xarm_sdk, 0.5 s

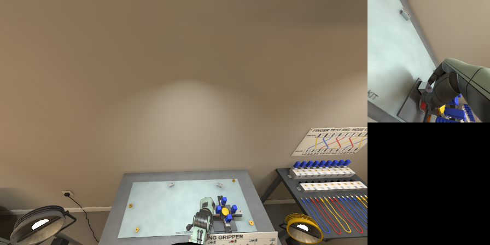R 463 -141 112, 1 -46 -89, 99 10 -4, 9, tips 20 37 148, 21 76 149, 8 54 76, -13 52 67. Base. Camera 117 6 1070, 80 5 -60, 7 -100 0
arm.set_servo_cartesian([462.8, -140.8, 112.0, -177.3, 27.2, 96.8])
arm.set_gripper_position(66)
arm.move_thumb(20.3, 36.9, 148.0)
arm.move_index(20.7, 76.4, 149.4)
arm.move_middle(8.0, 53.6, 76.0)
arm.move_ring(-13.3, 51.8, 67.4)
base.move(0.0, 0.0, 0.0)

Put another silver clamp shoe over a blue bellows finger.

arm.set_servo_cartesian([462.2, -140.1, 105.3, -177.3, 27.2, 96.8])
arm.set_gripper_position(0)
arm.move_thumb(22.5, 53.2, 143.2)
arm.move_index(23.7, 61.0, 145.1)
arm.move_middle(8.0, 53.4, 76.7)
arm.move_ring(-13.3, 51.9, 67.4)
base.move(0.1, 0.0, 0.0)
